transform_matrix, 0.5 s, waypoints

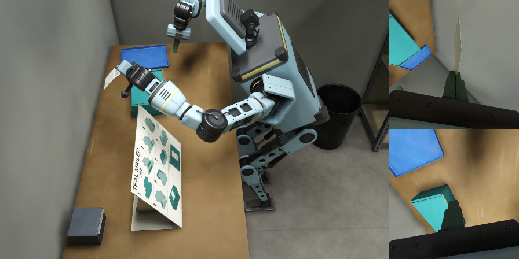R 487 -164 177, 25 18 -95, -97 0 -25, 0. L 677 186 341, 55 -76 -35, 57 5 82, 0. Base. Camera 312 1437 1323, 4 -68 -74, -100 -2 -4
right matrix: 0.042 -0.967 0.251 0.487 -0.984 0.004 0.180 -0.164 -0.175 -0.254 -0.951 0.177; gripper: 0.000
left matrix: 0.603 0.574 0.554 0.677 0.651 0.047 -0.757 0.186 -0.461 0.817 -0.346 0.341; gripper: 0.000
base: 0.000 0.000 0.000

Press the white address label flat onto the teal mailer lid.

right matrix: 0.135 -0.962 0.236 0.634 -0.975 -0.087 0.203 -0.136 -0.175 -0.258 -0.950 0.163
left matrix: 0.545 0.576 0.610 0.606 0.698 0.091 -0.710 0.040 -0.465 0.813 -0.352 0.303
